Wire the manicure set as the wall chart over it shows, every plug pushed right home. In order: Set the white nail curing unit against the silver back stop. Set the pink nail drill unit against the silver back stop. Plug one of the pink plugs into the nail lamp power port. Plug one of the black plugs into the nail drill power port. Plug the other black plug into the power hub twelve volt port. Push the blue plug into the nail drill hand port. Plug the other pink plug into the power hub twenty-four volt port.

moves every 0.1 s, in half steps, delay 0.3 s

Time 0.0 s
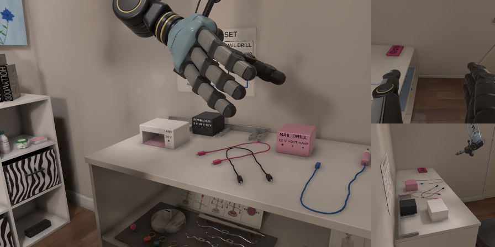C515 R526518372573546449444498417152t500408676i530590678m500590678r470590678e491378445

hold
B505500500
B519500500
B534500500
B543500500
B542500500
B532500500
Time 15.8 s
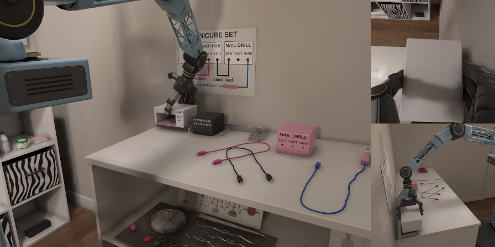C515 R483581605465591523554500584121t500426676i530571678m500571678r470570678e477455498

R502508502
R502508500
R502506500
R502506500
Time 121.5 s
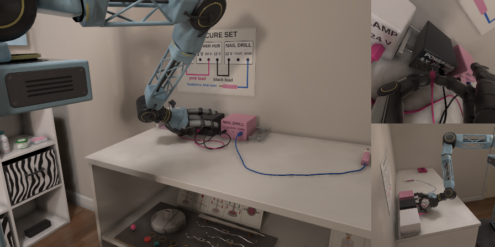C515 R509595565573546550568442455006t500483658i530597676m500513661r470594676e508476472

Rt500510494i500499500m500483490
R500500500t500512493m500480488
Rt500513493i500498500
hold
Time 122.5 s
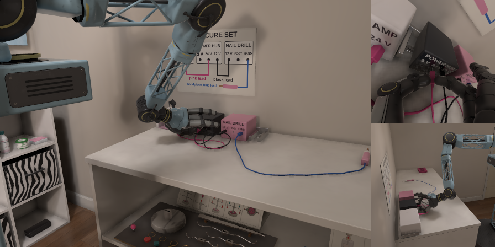C515 R509595565573546550568442455006t500483658i530594676m500512660r470594676e508476472

R493502484i500501500
R496500491
hold
hold
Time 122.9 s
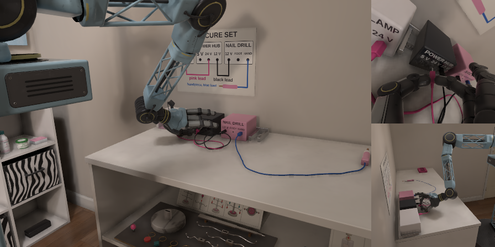C515 R508595562573545550567441455006t500483658i530594677m500513661r470593677e508476472

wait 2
R502502500
R504502503
R505502505
R505502507
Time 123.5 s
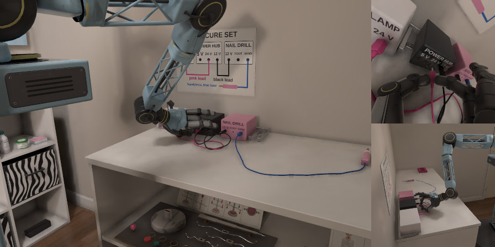C515 R507595562573546550567441455006t500483658i530594677m500513661r470593676e508476472

R505502507500498502500
R505502505
R505500505
R503502505
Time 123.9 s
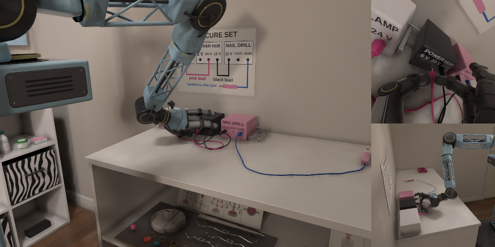C515 R508596563573546551568441456006t500483658i530594677m500513661r470593676e508476472

R503500505
R504500503
R503498505
R501500504
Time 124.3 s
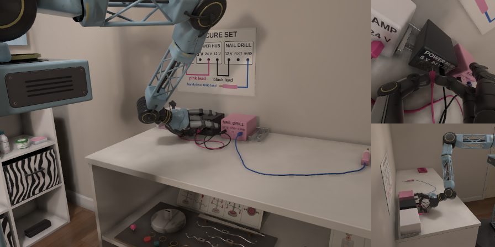C515 R509596564573546551568441456006t500483658i530594677m500513661r470593676e508476472

R503500505
R503500505
R500500500t500510495m500484491r500501500
Rt500511494m500482490
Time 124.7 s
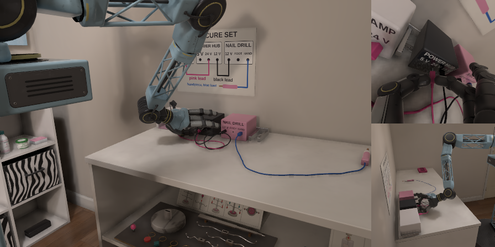C515 R510596565573546551568441456006t500483658i530594677m500513661r470593676e508476472

Rr500501500
hold
hold
hold
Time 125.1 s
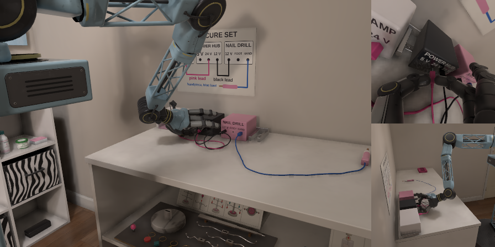C515 R510596565573546551568441456006t500483658i530594677m500512660r470594676e508476472

R495496493m500483490r500499500
R490494488t500509495m500486492
R489494486
R490496488r500501500
R495498493498502498500
hold
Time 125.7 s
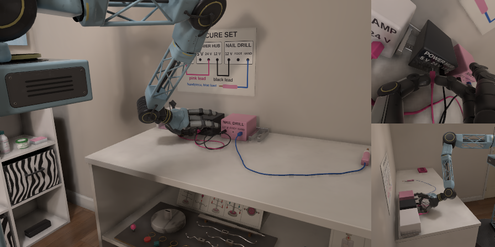C515 R508595563573546551568442456006t500483658i530594677m500512661r470593676e508475472

hold
hold
hold
R500500502
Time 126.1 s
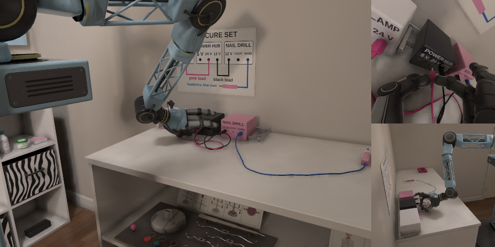C515 R507595562573546550567441456006t500483658i530594677m500512661r470595676e508475472

R501498506500500502500
R502498509
R502496509
R502498509
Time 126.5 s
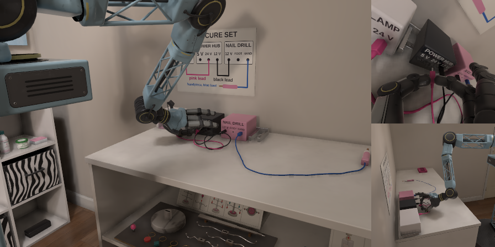C515 R507595562573546550567441456006t500483658i530594677m500512661r470595676e507475472

R502498509
R505500507
R503500505
R503500505
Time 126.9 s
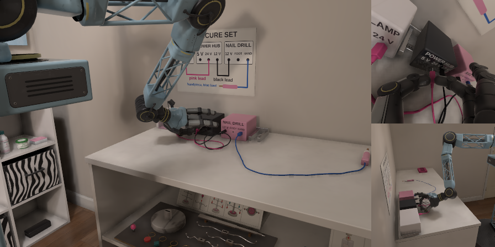C515 R508595564573547550568441456006t500483658i530594677m500512661r470595676e507475473

R503500505
R503500505
Rm500485492
R500500500t500512493m500481488
